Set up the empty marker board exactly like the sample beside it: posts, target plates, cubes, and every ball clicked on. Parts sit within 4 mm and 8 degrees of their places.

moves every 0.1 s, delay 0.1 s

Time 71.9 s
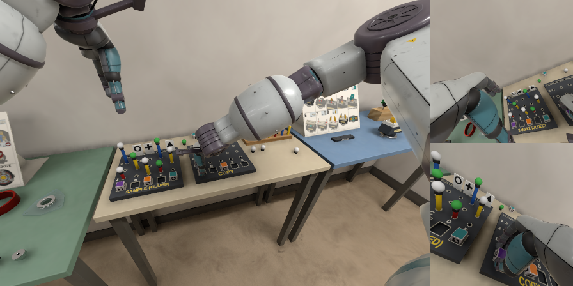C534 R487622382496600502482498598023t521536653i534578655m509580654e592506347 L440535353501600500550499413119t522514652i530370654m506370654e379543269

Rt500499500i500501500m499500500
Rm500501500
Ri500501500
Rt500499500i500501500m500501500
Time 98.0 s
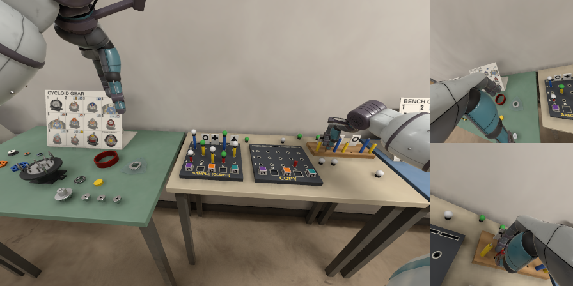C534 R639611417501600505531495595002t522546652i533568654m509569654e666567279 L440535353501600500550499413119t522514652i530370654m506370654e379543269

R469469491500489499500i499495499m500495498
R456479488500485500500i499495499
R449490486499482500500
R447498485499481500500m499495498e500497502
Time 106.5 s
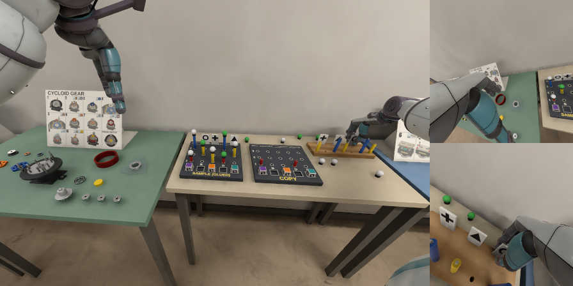C534 R684621432499600494507506600004t521546654i534570655m509570655e658549301 L440535354501600500550499413119t522514652i530370654m506370654e379543269

Rt500500499i500498500m500494500
Rt500506498i499496499m500498499
R500499500t501516495i498493497m500495497
R500491500t503525491i497490496m499492495
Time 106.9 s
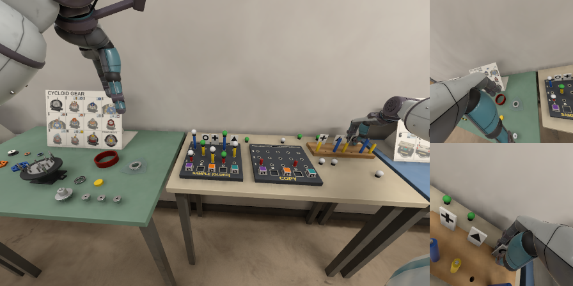C534 R684620432499600495508506600000t521547653i534568655m509568655e658549300 L440535354501600500550499413119t522514652i530370654m506370654e379543269

R499480500t503525490i497489495m499490494
R496468500i497487495m499489494
R490461500500500499500i498487495e504498495
R477461500t503523491e504499493
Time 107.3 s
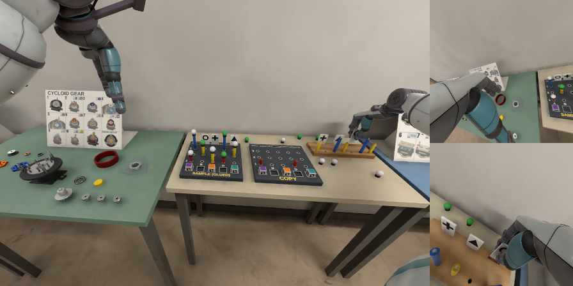C534 R681606432499600495508505600000t521549653i534568655m510568654e659549298 L440535353501600500550499413119t522514652i530370654m506370654e379543269

R464466499e503504495
R454475500500500499500e503504495
R448487500500500498500
R447498499
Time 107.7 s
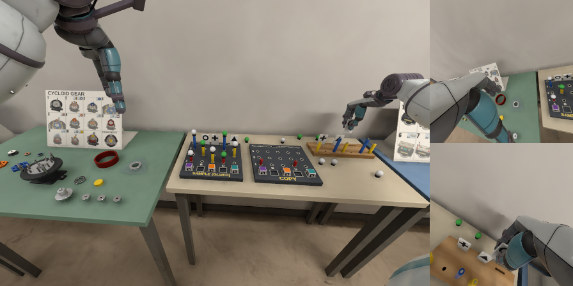C534 R661598432502600495508505600000t521548653i534568655m510568654e661551296 L440535353501600500550499413119t522514652i530370654m506370654e379543269

R446499500499499499500
R446503500
R445504500
R446505499500500499500
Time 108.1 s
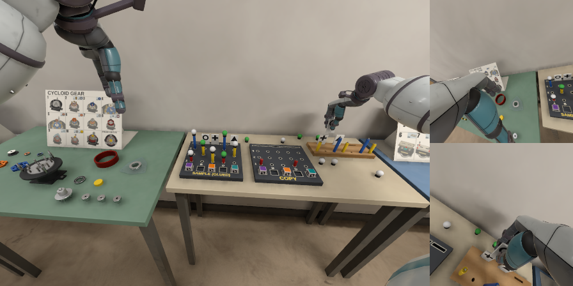C534 R641599432503600494507505600000t521548653i534568655m510568654e660550297 L440535353501600500550499413119t522514652i530370654m506370654e379543269

R446504499
R446504500499500499500
R446504500
R446504499
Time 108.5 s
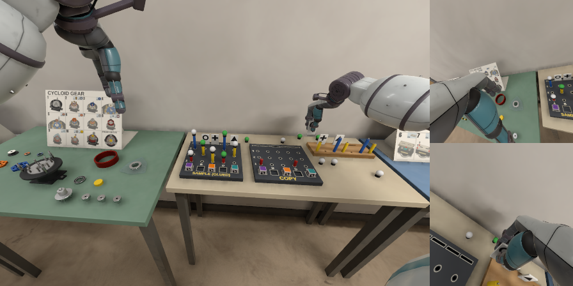C534 R617600432505600494508506600000t521548653i534568655m510568654e657544303 L440535353501600500550499413119t522514652i530370654m506370654e379543269

R446505499500499499500
R446505499
R446505499500500499500
R447507500500500499500e480481525
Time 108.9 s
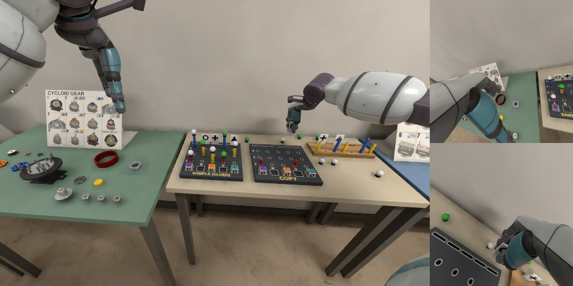C534 R594603432507600494507506600000t521548653i534568655m510568654e650536312 L440535353501600500550499413119t522514652i530370654m506370654e379543269

R447509500500500499500e477484526
R451516499e476485525
R457520499500500499500
R473522500
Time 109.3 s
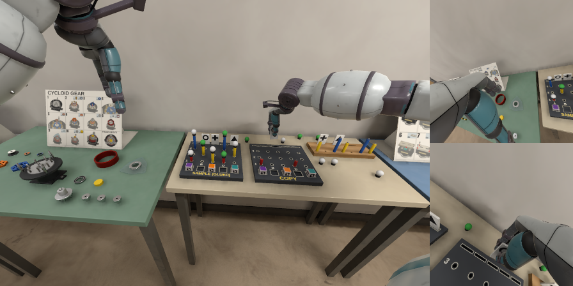C534 R573609432509599494508506600000t521548653i534568655m510568654e640529323 L440535353501600500550499413119t522514652i530370654m506370654e379543269

R488520500
R497512500
hold
R501500499
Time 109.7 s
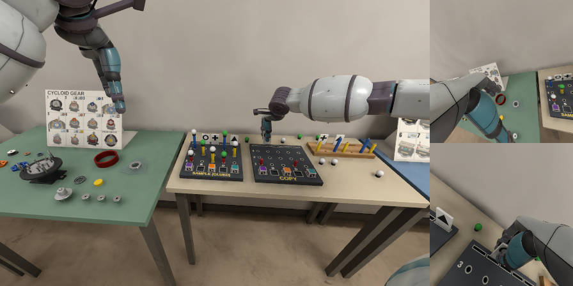C534 R569614432509599494508506600000t521548653i534568655m510568654e637528326 L440535353501600500550499413119t522514652i530370654m506370654e378543269

hold
hold
R500502500500500501500
R501505499500501501500
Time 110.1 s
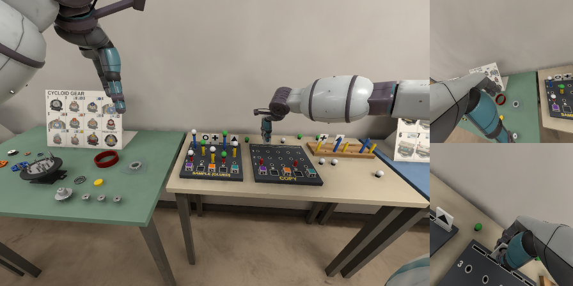C534 R569615432509599494508506600000t521548653i534568655m510568654e637529325 L440535353501600500550499413119t522514652i530370654m506370654e379543269

R501506498499502501500
R500504499500502501500
R500503500500501500500
R500503501
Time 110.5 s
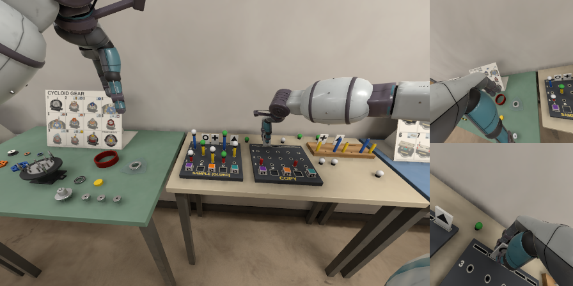C534 R569617431508599493510506599000t521548653i534568655m510568654e637529325 L440535353501600500550499413119t522514652i530370654m506370654e379543269

R499502503
R498502501501500500500t504523491m498488494
R497502499503500500500
R498501498505500501500
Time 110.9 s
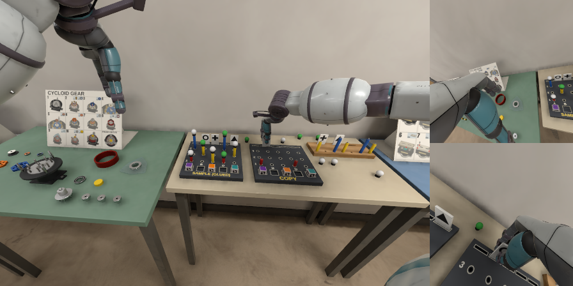C534 R569617432508600496510503599000t521548653i534567655m509568654e637529326 L440535353501600500550499413119t522514652i530370654m506370654e379543269

R500502497505500501500
R501504496505500503500
R502505497504500504500
R503505498504500504500
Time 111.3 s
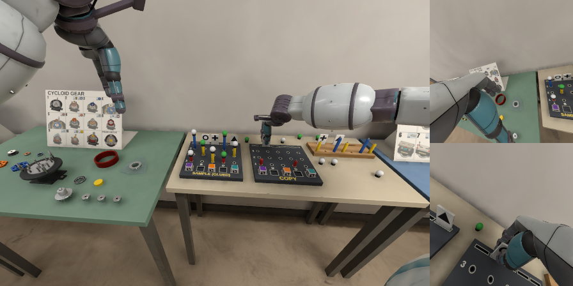C534 R569619431505600502510498599000t521548653i534568655m509568654e641532323 L440535353501600500550499413119t522514652i530370654m506370654e379543269

R503505498503500505500
R503505498503500505500
hold
hold
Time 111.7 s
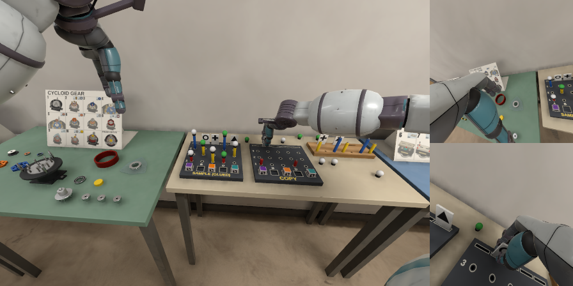C534 R570621430499600506510494599000t521548653i534568655m509568654e644534319 L440535353501600500550499413119t522514652i530370654m506370654e378543269

hold
R500501500t503519493i497490496m499491495
R500502500t501507498i499496499m500496499
Rt500499500i501500500m500501500
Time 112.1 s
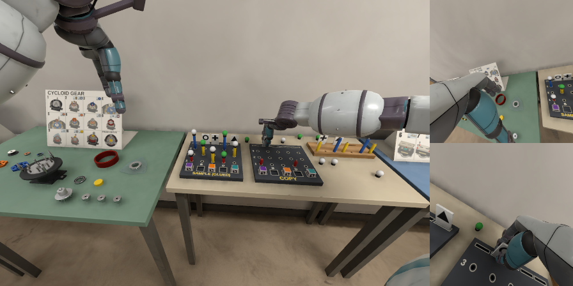C534 R570621430499600506510494599000t521548653i534568655m509569655e644534319 L440535353501600500550499413119t522514652i530370654m506370654e379543269

Ri500501500
R500501500
Rt500500499i500501500m500501500
Rt500498500i500503500m500503500
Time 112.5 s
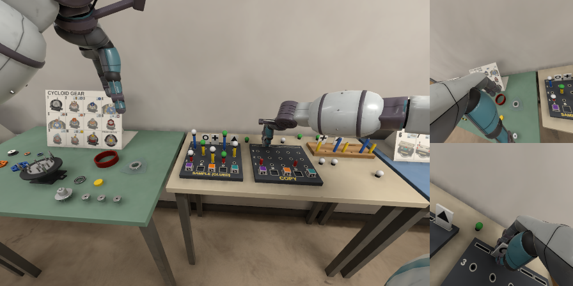C534 R570621430499600506510494599004t521546653i534570655m509571655e644534319 L440535353501600500550499413119t522514652i530370654m506370654e379543269

R500498500t500494500i500508500m500507500
R500488500t500492500i500508499m500507500
R501477500t500495500i500504499m500504500
R505465500
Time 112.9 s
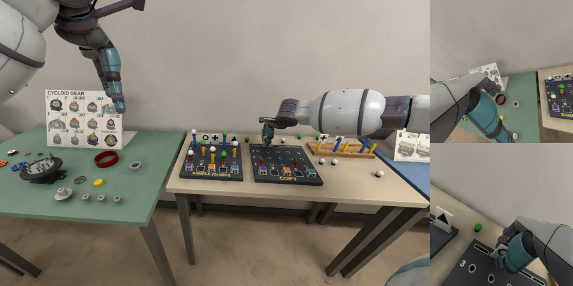C534 R570616430499600506510494599018t521539653i534577654m509577655e645534318 L440535353501600500550499413119t522514652i530370654m506370654e379543269

R512461500t500499500i499500500
R527469501
R543483502499500500500
R552493503
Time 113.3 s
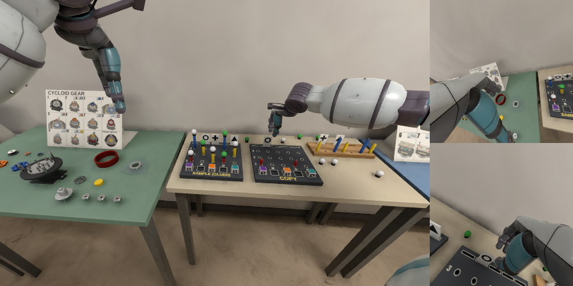C534 R581603431499600506510494599018t521538653i533577654m509577655e652538311 L440535353501600500550499413119t522514652i530370654m506370654e379543269

R554496503
R553497502499499500500
R552498502
R552498503500500499500e511513482
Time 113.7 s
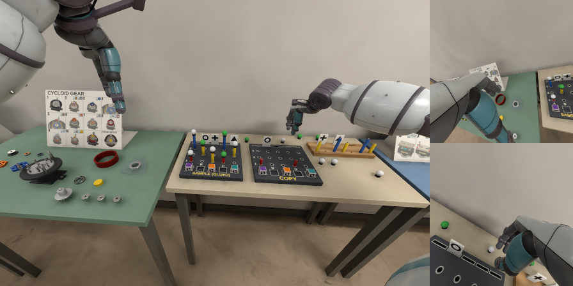C534 R607602432498600505509495599019t521538653i533577654m509577655e658547301 L440535353501600500550499413119t522514652i530370654m506370654e379543269

R552499503500500499500
R553499502
R553498503
R552498502500499499500
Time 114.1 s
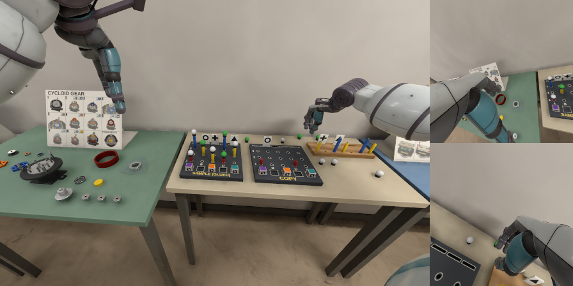C534 R627601432499600505509496600019t521538653i533577654m509577655e661552294 L440535354501600500550499413119t522514652i530370654m506370654e379543269

R552499502
R552500502
R552501503499500500500
R550503503e500498501
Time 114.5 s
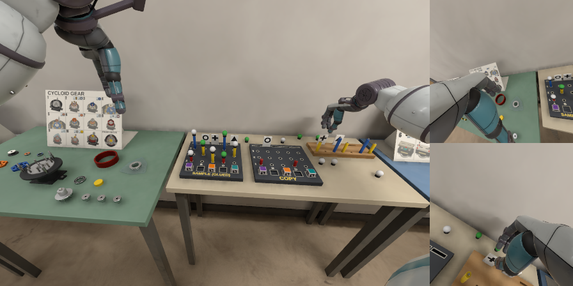C534 R650601433499600504508496600019t521538653i533577654m509577655e662555292 L440535354501600500550499413119t522514652i530370654m506370654e379543269

R546506502500500499500e501495500
R531511501e500500501
R515515500500500499500e500501500
R504509501
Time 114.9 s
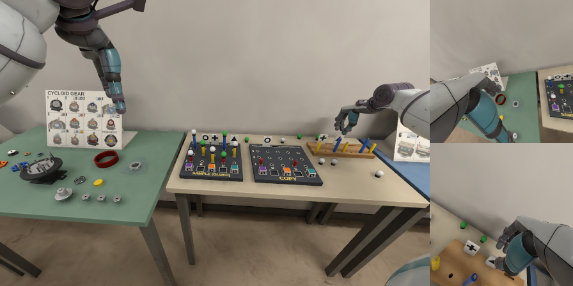C534 R664606434499600503507497600019t521538653i533577654m509577655e662554292 L440535354501600500550500413119t522514652i530370654m506370654e378543269

R501505500
hold
hold
R500509500
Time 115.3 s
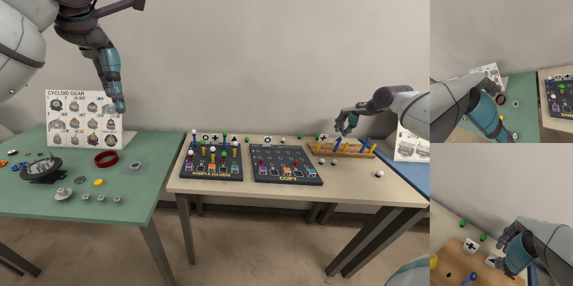C534 R664606434500600503507497600019t521538653i533577654m509577655e662554292 L440535353501600500550499413119t522514652i530370654m506370654e379543269

R500519500
R500524500
R500525500t500501500i500499500m500498500
R500523500t500504500i500496500m500495500
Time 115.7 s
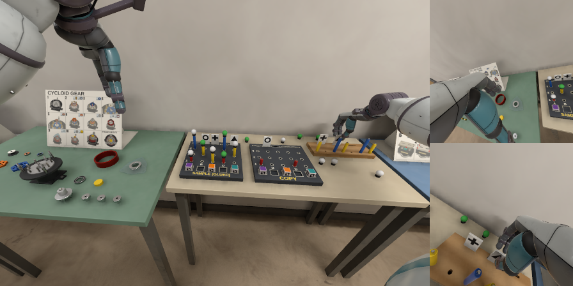C534 R664616434500600503507497600018t521538653i533577654m509577655e662554292 L440535353501600500550499413119t522514652i530370654m506370654e379543269

R500518500m500495500
R500510499t500504500i500496500m500495500
R500504499t500504500i500496500m500495500
Rt500504500i500496500m500495500
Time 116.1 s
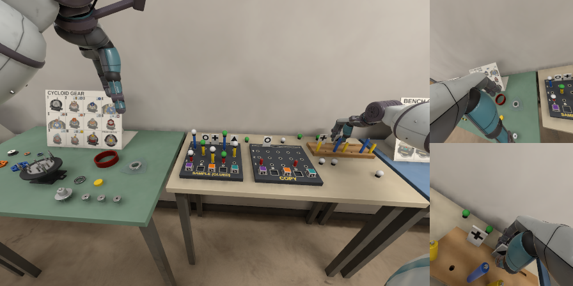C534 R664621434500600503507497600007t521543653i533572655m509570655e662554293 L440535353501600500550499413119t522514652i530370654m506370654e379543269

Rt500504500i500495500m500494500
Rt500504500i500495500
R499498500t500499500i500495500m500500499
R500490500t501509497i499497498m500495497
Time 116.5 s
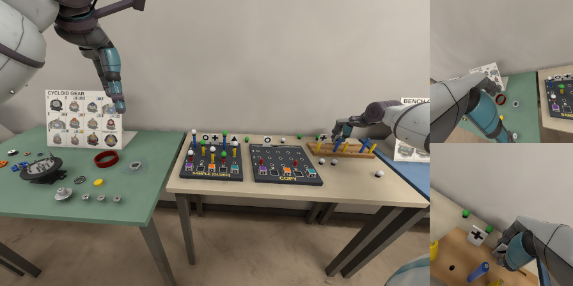C534 R664620433500600503507497600003t521544654i534567655m509567655e662555292 L440535353501600500550499413119t522514652i530370654m506370654e379543269

R499480500t502518494i499494497m499491496
R496468500t503525491i498492496m499488495
R490460499m498489494
R476461498499500499500i498490496m498488494
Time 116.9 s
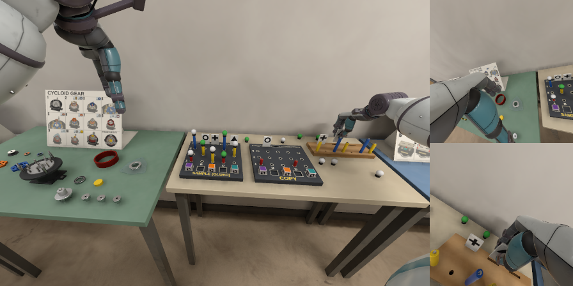C534 R662608433500600504507496600000t522547653i533567654m509566655e662555292 L440535353501600500550499413119t522514652i530370654m506370654e379543269

R462468497498500498500
R452481496497500497500
R447494496497500497500e498489506
R445503496497499497500
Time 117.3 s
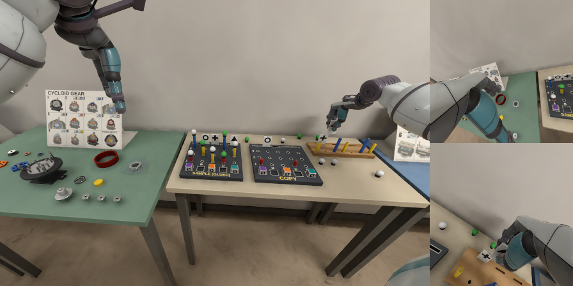C534 R643599432503600501508499600000t521547653i534567654m508566655e662553293 L440535353501600500550499413119t522514652i530370654m506370654e379543269

R445508495497499497500
R445510495498500498500
R446513495498500498500
R451519495497499498500
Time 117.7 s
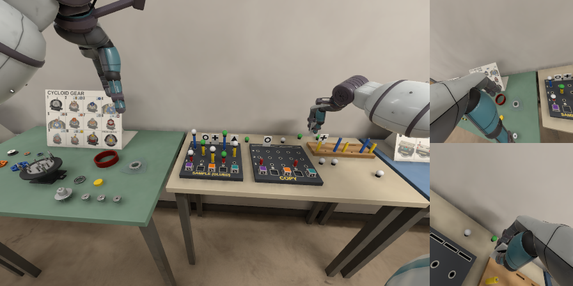C534 R617604429508600497507502600000t521547653i534567654m508566655e659548299 L440535353501600500550499413119t522514652i530370654m506370654e379543269

R458524496
R473526498499500500500
R487523499
R497513500
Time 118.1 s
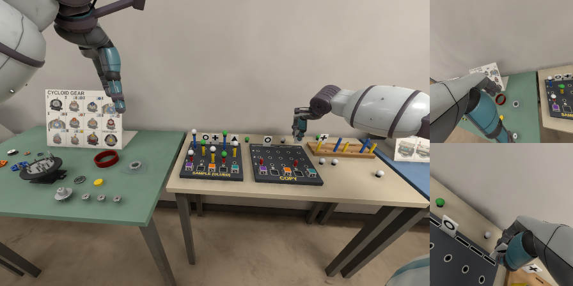C534 R607613428509599496507504600000t521547653i534567654m508566655e656544304 L440535353501600500550499413119t522514652i530370654m506370654e379543269

R500504500
hold
hold
R500500500
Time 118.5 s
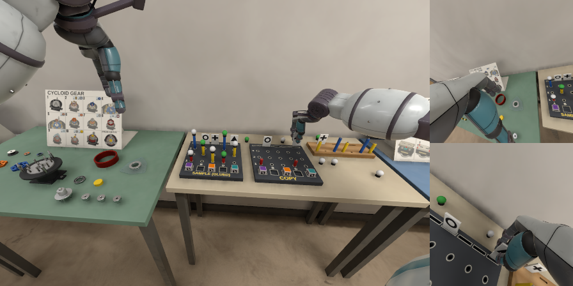C534 R607614429509600496507504600000t521547653i534567654m508566655e656544304 L440535353501600500550499413119t522514652i530370654m506370654e379543269

R500502500499498500500
R501505500498496501500
R501505500498497501500
R500504500
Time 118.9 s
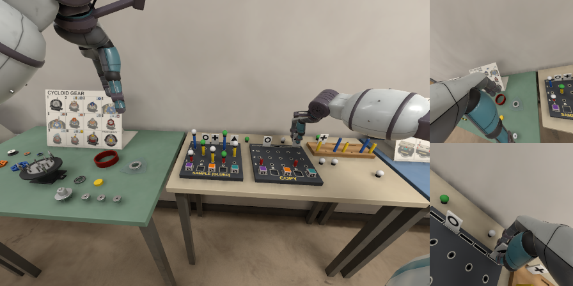C534 R607616428508599494503506600000t521547653i534567654m508566655e656544305 L440535353501600500550499413119t522514652i530370654m506370654e379543269

R499502501
R499501502
R498501502
R498502500502500500500
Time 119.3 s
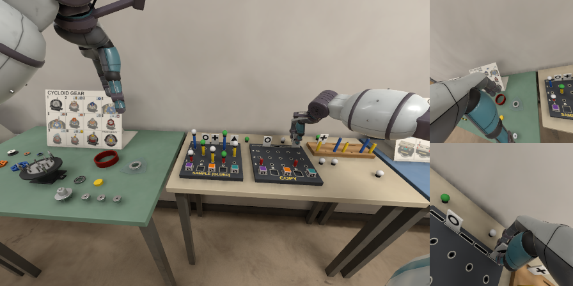C534 R606617429508599494503506600000t521547653i534567654m508566655e655543305 L440535353501600500550499413119t522514652i530370654m506370654e379543269

R498502498504500500500
R499502497505500501500
R500503497505500502500
R501504497504500503500
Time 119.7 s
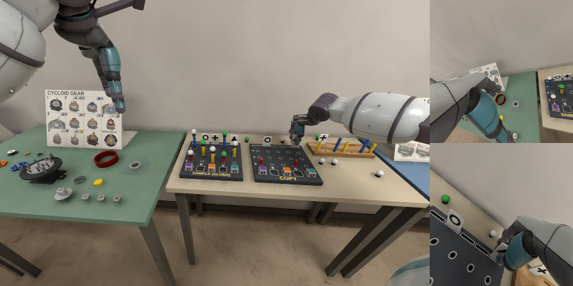C534 R606618428507600500503500600000t521547653i534567654m508566655e657546302 L440535353501600500550499413119t522514652i530370654m506370654e379543269

R502505497504500504500
R503505498504500505500
R503506498503500505500
R503505499502500504500
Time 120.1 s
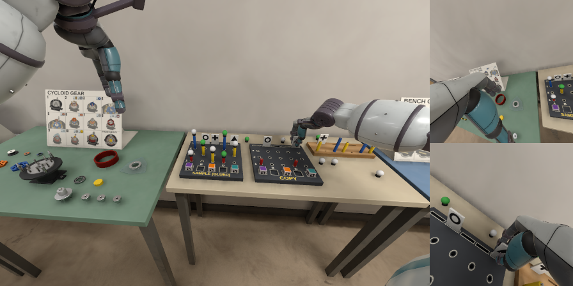C534 R607620428501600506503494600000t521547653i534567654m508566655e660550297 L440535353501600500550499413119t522514652i530370654m506370654e379543269

hold
hold
hold
Rt501512496i499494498m500494497
R500501500t499500500i500499500m500499500
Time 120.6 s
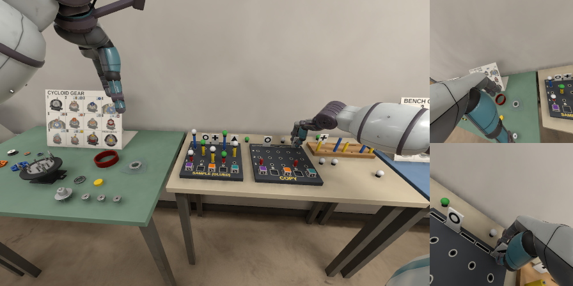C534 R608620427499600506503494600000t521547653i534567654m508566655e660550297 L440535353501600500550499413119t522514652i530370654m506370654e379543269

Rt500499500i500501500m500501500
hold
Rt500500499i500501500m500501500
Ri500501500m500501500
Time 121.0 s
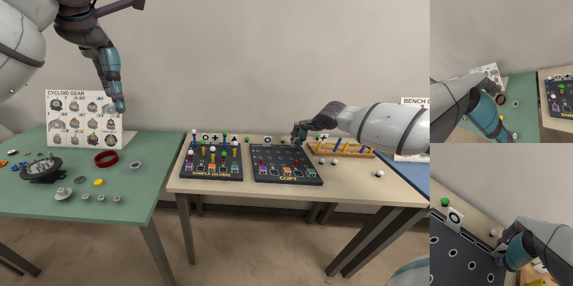C534 R607621428499600506503494600003t521544653i534569655m508568655e660550297 L440535353501600500550499413119t522514652i530370654m506370654e379543269

Rt500496500i500505500m499505500
R500499500t500492500i500508500m500510499
R500490500t500494500m500508499e501497499
R500479500t500498500m501504500
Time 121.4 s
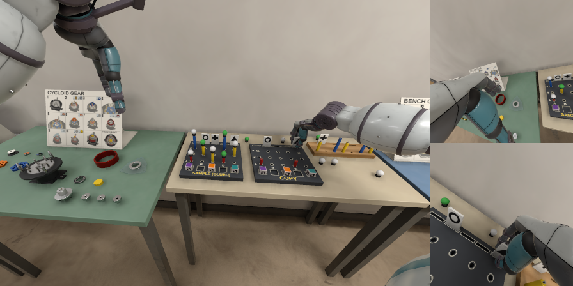C534 R607618428499600507503493600018t521538653i534577655m508577654e660550296 L440535353501600500550499413119t522514652i530370654m506370654e379543269

R500467499
R502459500m501501500
R514461503
R527469506499501500500
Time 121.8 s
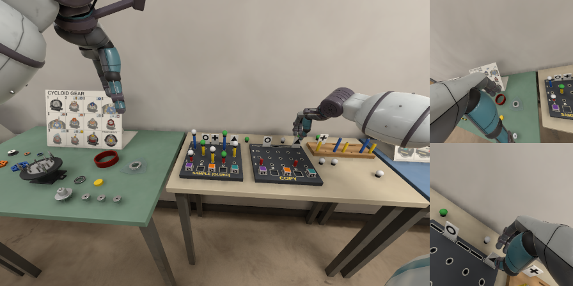C534 R610604428499600507503493600018t521539653i534577655m509577654e661551295 L440535353501600500550499413119t522514652i530370654m506370654e379543269

R538482509499502500500
R544493511499502500500
R547500511498502500500
R547504510
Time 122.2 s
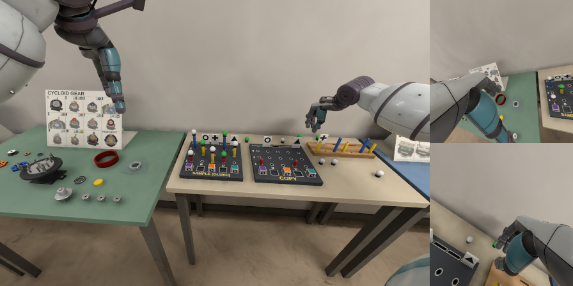C534 R630599432499600504506496600018t521539653i534577655m509578654e661552294 L440535353501600500550499413119t522514652i530370654m506370654e379543269

R544507509499502499500e500497501
R538511508e500495501
R524515506
R510516503
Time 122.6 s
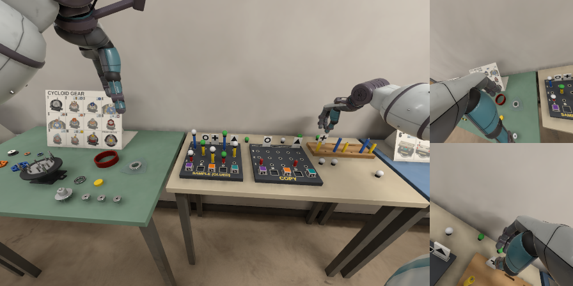C534 R644605435499600503507497600018t521539653i534577655m509578654e661551294 L440535354501600500550500413119t522514652i530370654m506370654e378543269

R502511501
hold
hold
hold
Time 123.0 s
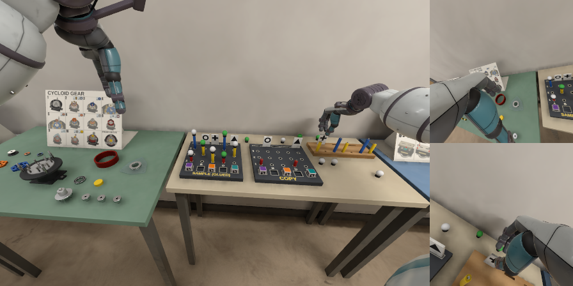C534 R644606435500600504507496600018t521539653i534577655m509578654e661551294 L440535354501600500550499413119t522514652i530370654m506370654e379543269

R500509500
R500519500
R500525500
R500524500t500501500i500498500m500498500
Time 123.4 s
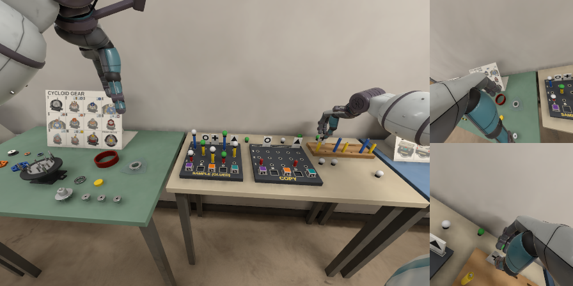C534 R644613435500600503507497600018t521539653i534577655m509578654e661552295 L440535354501600500550499413119t522514652i530370654m506370654e379543269

R500522500t500504500i500495500m500495500
R500518500i500495500
R500511499t500504500i500495500m500495500
Rt500504500i500495500m500495500
